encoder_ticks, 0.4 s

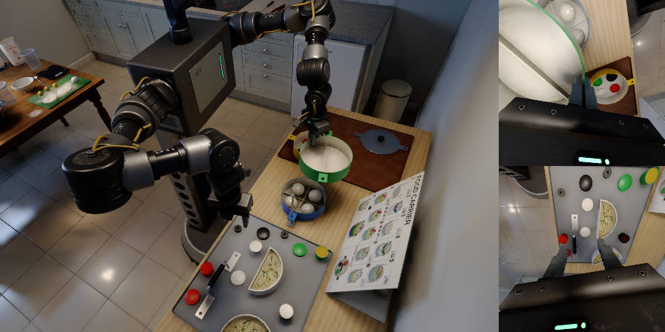R joints 126 60 -126 128 -76 11 -125, 404 -395 292, 0 0 -100, 99 15 0, 56. L joints 109 2 -114 93 -65 18 -131, 511 32 261, -1 1 -100, -74 68 1, 3. Torso joints 880. Base. Camera 669 -748 1013, -33 58 -75, 91 42 -7
3478,2726,616,3501,1184,2175,630,56,3289,2066,745,3105,1303,2255,552,3,880,0,0,2048

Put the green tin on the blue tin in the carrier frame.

3478,2725,616,3502,1184,2174,630,56,3294,2032,754,3154,1325,2233,473,0,880,0,0,2048
